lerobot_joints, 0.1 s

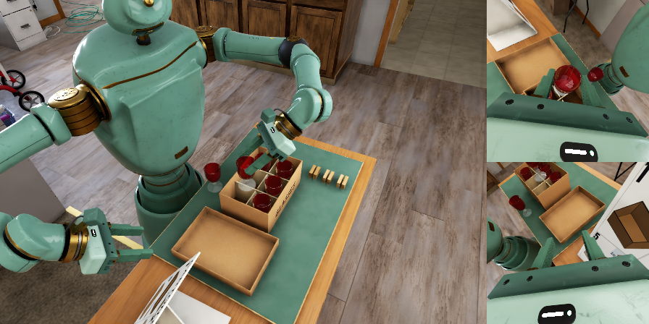R joints 106 90 -90 107 -69 77 -83, 461 -348 187, 26 71 -65, 94 -34 0, 53. L joints 107 17 -91 72 -66 92 -102, 498 -41 203, -44 -61 -66, -82 58 1, 48. Torso joints 244. Base. Camera 868 -468 759, -48 53 -70, 77 64 -4
{"right_j1.pos": 105.6, "right_j2.pos": 90.1, "right_j3.pos": -89.7, "right_j4.pos": 107.3, "right_j5.pos": -69.0, "right_j6.pos": 77.0, "right_j7.pos": -82.5, "right_grip.pos": 48, "left_j1.pos": 107.3, "left_j2.pos": 17.0, "left_j3.pos": -91.4, "left_j4.pos": 72.0, "left_j5.pos": -65.7, "left_j6.pos": 91.7, "left_j7.pos": -102.1, "left_grip.pos": 44, "t1.pos": 243.8, "forward.pos": 0.0, "left.pos": 0.0, "turn_left.pos": 0.0}

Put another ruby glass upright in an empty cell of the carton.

{"right_j1.pos": 105.6, "right_j2.pos": 90.1, "right_j3.pos": -89.7, "right_j4.pos": 107.3, "right_j5.pos": -69.1, "right_j6.pos": 77.0, "right_j7.pos": -82.4, "right_grip.pos": 48, "left_j1.pos": 104.0, "left_j2.pos": 17.0, "left_j3.pos": -91.5, "left_j4.pos": 76.2, "left_j5.pos": -66.4, "left_j6.pos": 85.9, "left_j7.pos": -99.1, "left_grip.pos": 35, "t1.pos": 243.7, "forward.pos": -0.1, "left.pos": 0.0, "turn_left.pos": 0.0}
